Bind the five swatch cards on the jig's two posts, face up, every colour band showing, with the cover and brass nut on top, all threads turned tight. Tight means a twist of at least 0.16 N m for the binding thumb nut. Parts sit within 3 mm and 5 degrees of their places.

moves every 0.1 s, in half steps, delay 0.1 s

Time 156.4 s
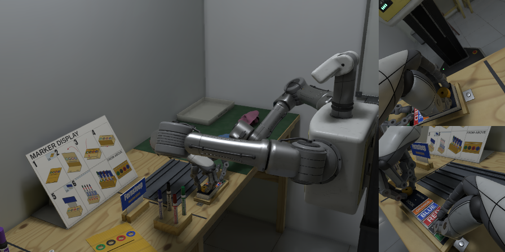C523 R523718634497575433400500504001t516537634i517562635m507547580r489543572e620655713 L508713607500600501410500544017t516467634i526435635m506433635r489453560e487632543

Rt500500501i499502500 L504498499498612501500t501482495
Rt500501500 L504498499499612502500t501482494
L505498497499612502500t501482495i499507498
Ri500500501 L505498497498612501500t500482495e526460539
Ri500500501 L503498497498610501500t500482495
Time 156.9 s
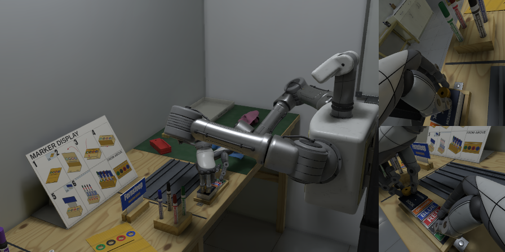C523 R523718634497574433400500504000t517538635i517563635m507547581r489543572e620655713 L508713607500600501492499600017t516467634i525435635m506433635r489453560e494626559

L503498497498610501500t500482495
Rt500499500i500501500 L503498497498612499500t500482494
L501498496500612500500t500483494
L501498496500610500500t500483494e503454474
L501498496499610502500t500483495
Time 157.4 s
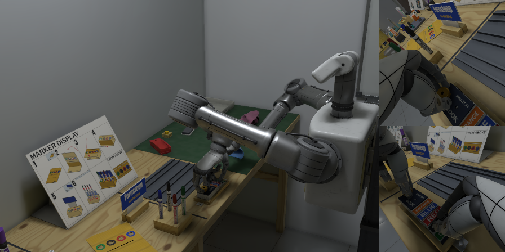C523 R523718634497574433400500504000t517539634i517563636m507547580r489543572e620655713 L508713607500600500581499559017t516467634i526434635m506432635r489453560e497614560

L501498496499612502500t500483495
L501498496500612500500t500483495
Rt500498501 L501498496500610500500t500483495e482474418
Ri499500500 L501498496502604501500t500483495
L501498498502594501500t500483495e491478424
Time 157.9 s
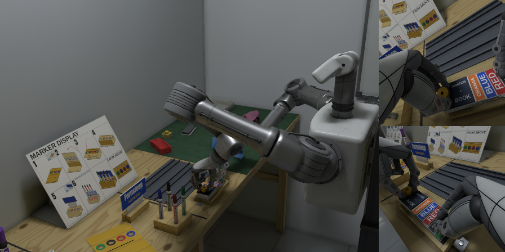C523 R523718634497575433400500504000t517539634i517563636m507547580r489543572e620655713 L508713607500600499592500462017t516467634i526435635m506432635r489453560e495605545

Rt500498501 L501498498500578500500t499483495
Rt500497501 L501498498500558500500t499483495
L499498498502534499500t499483495
L501498498502516499500t499483495
Ri500500499 L501498498t499483495
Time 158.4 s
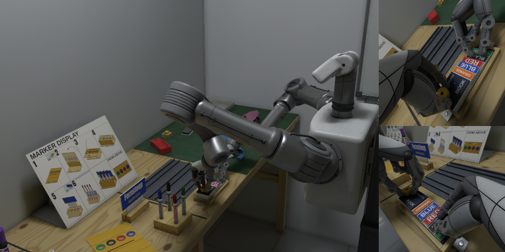C523 R523718634497575433400500504000t517539635i517563636m507547580r489543572e620655713 L508713607500600500552500415017t516467634i526435635m506432635r489453560e494600532

L501498498500500500500t499485496i499506498m500506498
Lt498488497i499505499m500505498
Ri500501501 Lt499494498i499502499m500503499
Lt500500499i499500500m500501500
Rt500496500 Lt500501500i500499500m500499500
L501498498
Li500499500m500499500
Lt500501500i500499500m500499500
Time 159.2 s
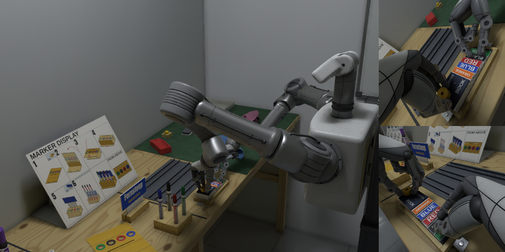C523 R523718634497575433400500504000t517538634i517563636m507547580r489543572e620655713 L508713607500600500551500414021t515470634i526433636m506431635r489453560e494600531

Rt500499500 Lt499504500i500495500m500495500
Rt500502500i499501500 Lt499507500i500492500m500494500r500502505
Lt499505500
Rt500503500 Lt500501500r500501506
Lr500501506
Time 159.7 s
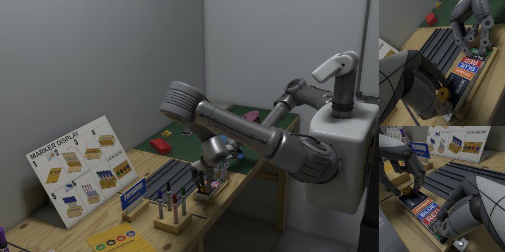C523 R523718634497575433400499504002t516536635i517562635m507547580r489543572e620655713 L508713607500600500551500414033t514475634i526426636m506425635r489455564e494600531

Lr500501505
Rt501503500 L501496498500492500500r500502504
L501492498500476500500r500501502
Rt501503499i500501500 L501492498500454500500e500508527
Rt501503499 L501496498500434500500e503514549
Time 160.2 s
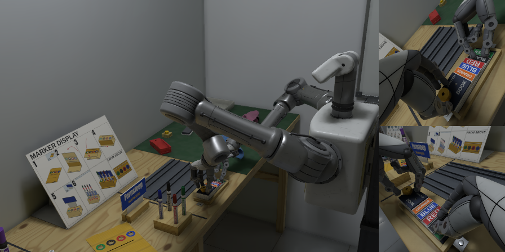C523 R523718634497575433400500504002t516537635i517562636m507547580r489543572e620655713 L508712607500600500558500418033t514474634i526425636m506424635r489457571e494600532

L501500498500416500500
Rt501504499 L501500498499402502500e511524584
L501498496499394502500
Ri499501500 L503498497498390501500
L503500497498388499500e513538570
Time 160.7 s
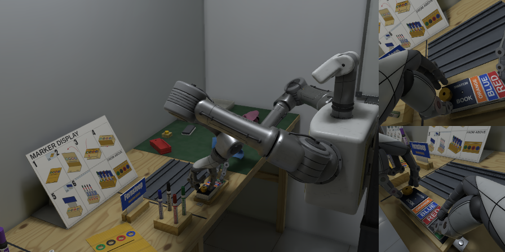C523 R523718634497575433400500504001t516538635i517563635m507547580r489543572e620655713 L508712607500600501599500484033t514474634i526425636m506424635r489457571e496605549

L501500498500390500500
L501500498500390500500
L501500496498390499500
L501500496498390499500
L502500499500390500500
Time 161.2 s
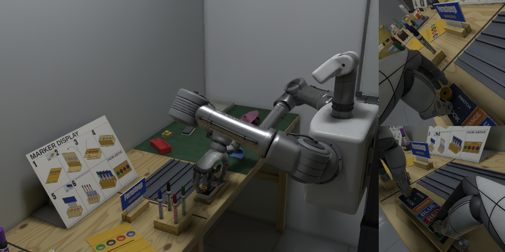C523 R523718634497575433400500504000t517538634i517563635m507547581r489543572e620655713 L508712607500600500565500576033t514474634i526425636m506424635r489457571e498616561

L501500498500390500500e485546494
L501500496500392500500
Rt501503499 L501500496502392499500
L501500498502390499500e474534453
L499500498502390499500
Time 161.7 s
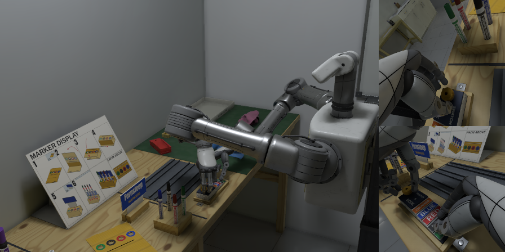C523 R523718634497575433400500504000t517539634i517563635m507547581r489543572e620655713 L509712607500600500469500595033t514474634i526425636m506424635r489457571e493627558

L501500498502392501500
L501500498502390501500
L499500498502390499500
L499500496502390499500e482502405
L499500498502390499500
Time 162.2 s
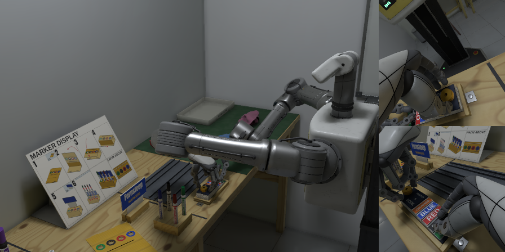C523 R523718634497575433400500504000t517539634i517563635m507547581r489543572e620655713 L509712607499600499403500523033t514474634i526425636m506424635r489457571e486632538

Rt500502499 L501498498504390501500
L501498498504390501500
L501498498504390501500
Rt500501500i500499500 L501498498504390501500
Rt500504499i501495498m500500499r500500499 L501496498504396501500
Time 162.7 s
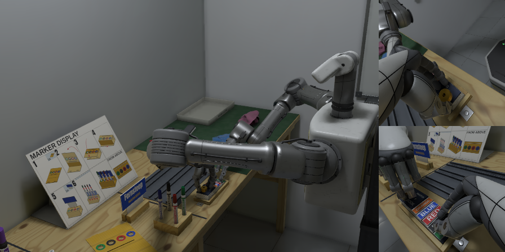C523 R523718634497575434400500504000t517539634i517563635m507547581r489543572e620655713 L509712607500600498430499428033t514474634i526425636m506424635r489457571e485625515

Rt501509498i502490497m500500496r500500497 L502496501504408501500
Rt500499501i500501501m500499500r500500499 L504498501504426501500
Rm500500501r500500501 L502502499501446502500e541412581
Rt499495501 L499504496501466502500
Rt499495501 L498504493
